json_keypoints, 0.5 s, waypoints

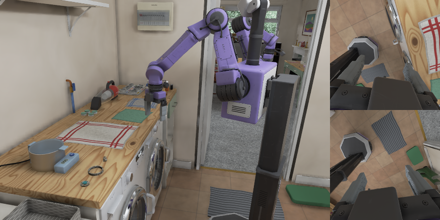R 74 -516 1210, 0 0 -100, 0 -100 0, 94. L 385 352 1098, 0 1 -100, 98 -21 0, 94. Base. Camera -241 1244 1509, 51 -79 -33, -84 -54 1
{"right": {"points": [73.9, -515.6, 1330.2, 73.9, -458.5, 1210.2, 73.9, -572.5, 1210.1]}, "left": {"points": [384.6, 350.9, 1218.1, 440.8, 339.4, 1098.3, 329.4, 363.6, 1097.9]}, "base": [0.0, 0.0, 0.000]}

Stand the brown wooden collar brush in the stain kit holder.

{"right": {"points": [73.6, -515.1, 1330.4, 73.6, -458.1, 1210.4, 73.6, -572.1, 1210.4]}, "left": {"points": [383.0, 352.6, 1218.3, 440.2, 340.0, 1099.0, 329.0, 365.4, 1097.6]}, "base": [0.0, 0.0, -0.269]}
